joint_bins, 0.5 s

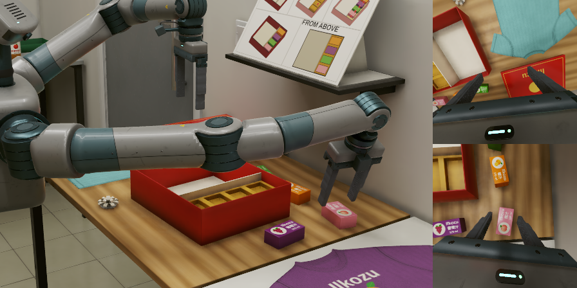R joints 99 40 -90 36 -70 99 -88, 754 -455 61, 1 36 -93, 100 -4 -1, 72. L joints 119 13 -90 87 -62 98 -104, 557 -7 212, 0 0 -100, 0 100 0, 128. Torso joints 549. Base. Camera -155 -1659 714, 41 85 -33, 90 -43 2

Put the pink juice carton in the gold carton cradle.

126 127 128 123 128 127 124 135 128 128 128 128 128 128 128 255 128 128 128 128
